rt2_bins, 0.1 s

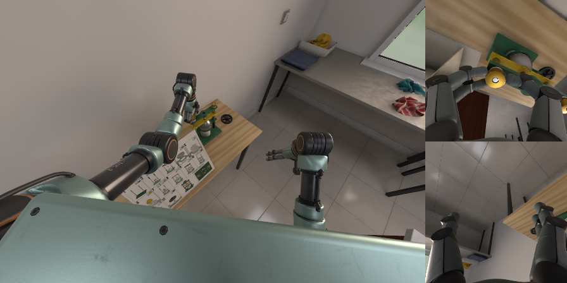R 437 -285 263, 27 -11 -96, 1 99 -11, 126, tips 0 -75 146, 12 74 147, -12 74 147. L 640 181 233, -1 0 -100, 95 -30 -1, 27, tips 0 23 129, 12 -21 130, -12 -21 131. Base. Camera 123 8 842, 53 6 -85, 12 -99 0

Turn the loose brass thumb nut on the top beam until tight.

0 128 128 128 128 128 128 0 128 128 128 128 128 128 128 128 128 128 128 128 128 127 124 202 128 128 128 128 129 128 128 129 128 128 128 128
